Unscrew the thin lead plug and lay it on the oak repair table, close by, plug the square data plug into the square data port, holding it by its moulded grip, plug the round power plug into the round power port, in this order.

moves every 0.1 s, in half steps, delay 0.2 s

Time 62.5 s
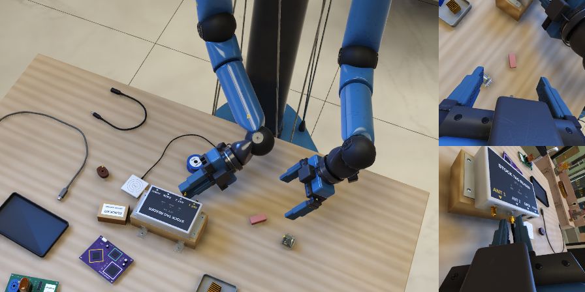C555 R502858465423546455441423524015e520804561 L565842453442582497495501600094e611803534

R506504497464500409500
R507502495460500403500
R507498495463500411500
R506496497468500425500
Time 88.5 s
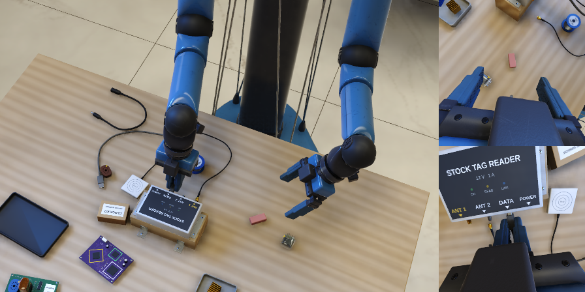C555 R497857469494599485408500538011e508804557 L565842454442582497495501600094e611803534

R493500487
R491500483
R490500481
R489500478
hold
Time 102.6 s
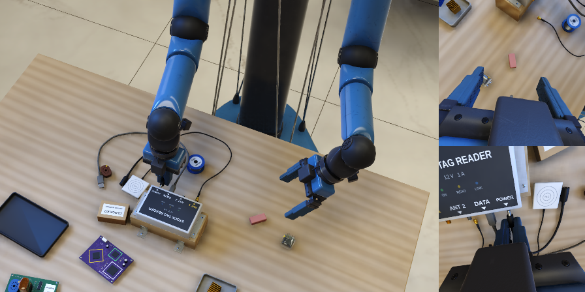C555 R491857474500600499408500538009e505802554 L565842454442582497495501600094e611803534

hold
hold
hold
hold
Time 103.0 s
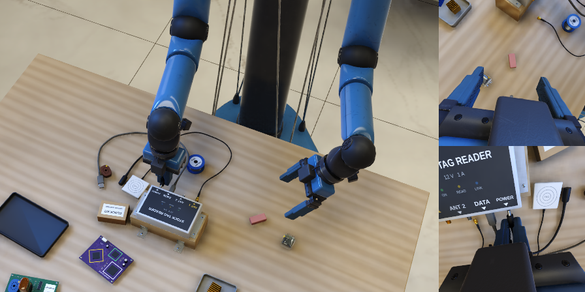C555 R491857474500600499408500538009e505802554 L565842454443582497495501600094e611803534

R498500499
R496500495
R497500494
R498500492
R496500491
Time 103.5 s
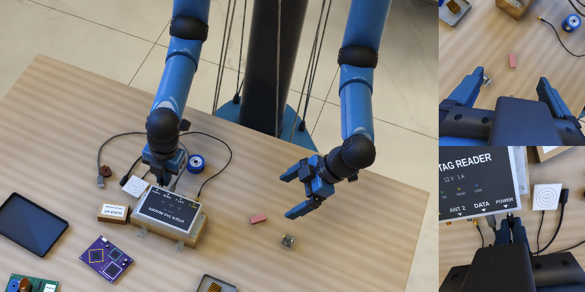C555 R490857473500600499408500538009e504802553 L565842454443582497495501600094e611803534

R494498490
R496500491
hold
hold
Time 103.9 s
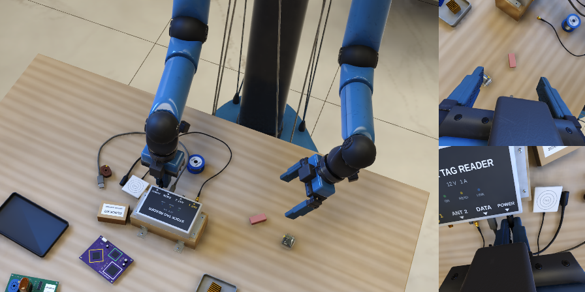C555 R490857472500600500408500538009e504801551 L565842454442582497495501600094e611803534

hold
R495500493
R493500487
R491500483
R490500481
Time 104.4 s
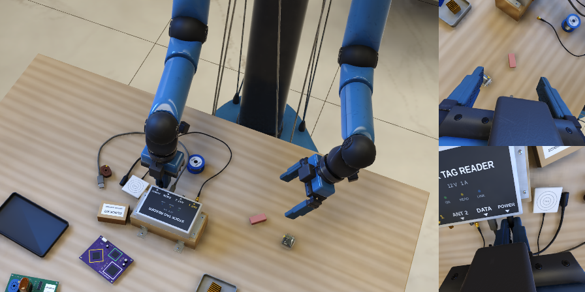C555 R490857472500600500408500538009e504800550 L565842454442582497495501600094e611803534

R493500484
hold
hold
R497500496
R499500502
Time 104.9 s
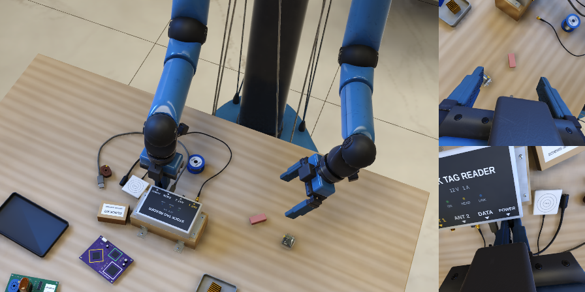C555 R489857471500600501408500538009e503800549 L565842454442582497495501600094e611803534

R501500503
hold
hold
hold
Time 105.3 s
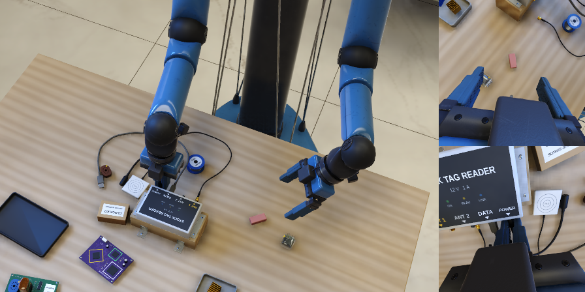C555 R489857471500600499408500538009e504801550 L565842453443582497495501600094e611803534

hold
hold
R499500502500500500510
R500500500500500500509
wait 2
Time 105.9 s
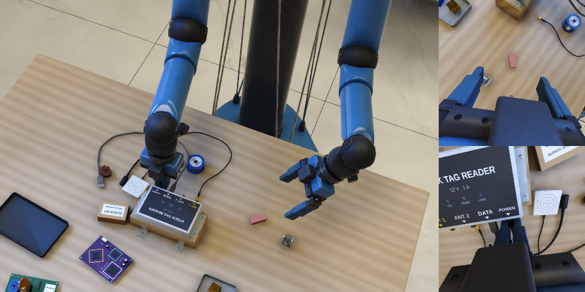C555 R489857471500600499408500538012e504801550 L565842453442582497495501600094e611803534

R500494500
R502472505
R505450512498500499515
R513438530493500501500
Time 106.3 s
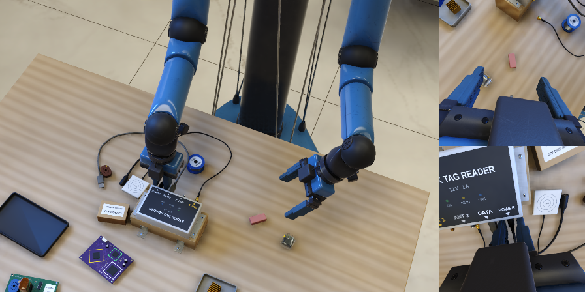C555 R489856471500600499408500538018e504801551 L565842454443582497495501600094e611803534

R522432551487500502532
R527428563485500503500
R526434565485500503500
R516460541490500501500
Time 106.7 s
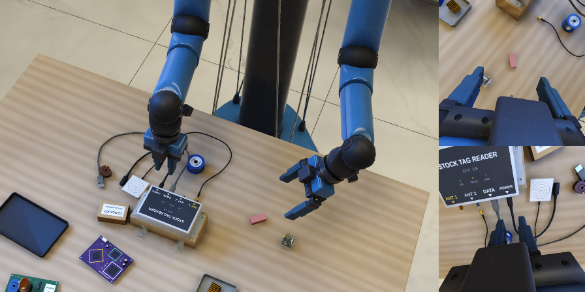C555 R493842479499600492408502538038e506805562 L565842453442582497495501600094e611803534

hold
hold
R499502497
hold
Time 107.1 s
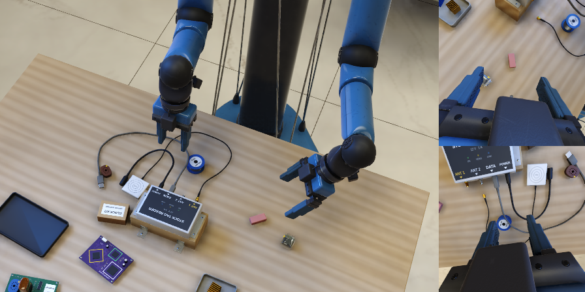C555 R496834486498599485408503538050e508807568 L565842454442582497495501600094e611803534

hold
R501498503
hold
hold
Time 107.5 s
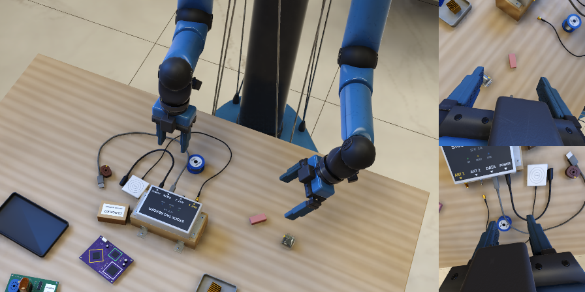C555 R496835486498599486408503538050e508807568 L565842454442582497495501600094e611803534

R500500500
hold
hold
hold
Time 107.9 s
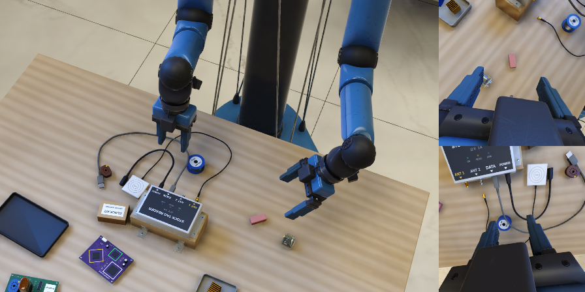C555 R496835486498599486408503538050e508807568 L565842453443582497495501600094e611803534

hold
hold
hold
hold
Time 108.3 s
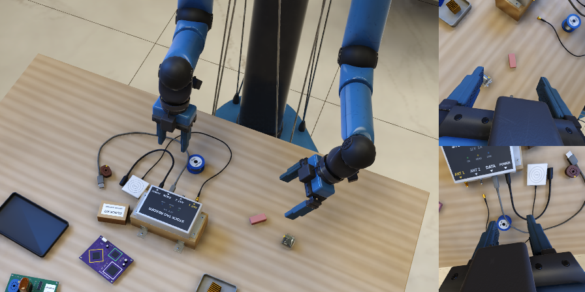C555 R496835486498599486408503538050e508807568 L565842454442582497495501600094e611803534

hold
hold
hold
hold
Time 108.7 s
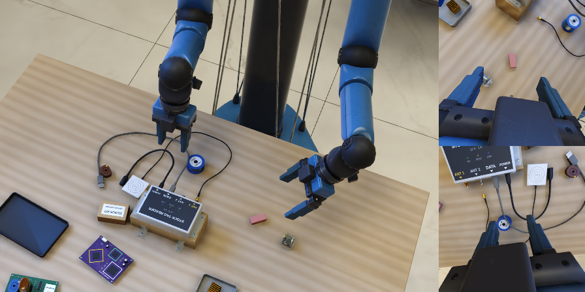C555 R496835486498599486408503538050e508807568 L565842454442582497495501600094e611803534

hold
hold
hold
hold
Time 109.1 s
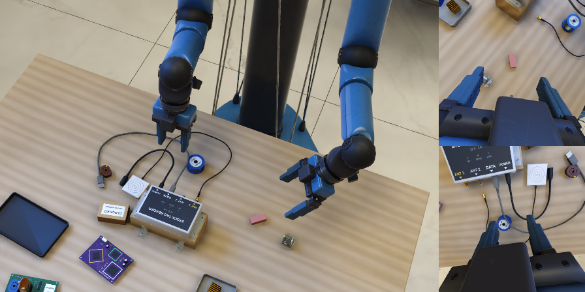C555 R496835486498599486408503538050e508807568 L565842454442582497495501600094e611803534

done
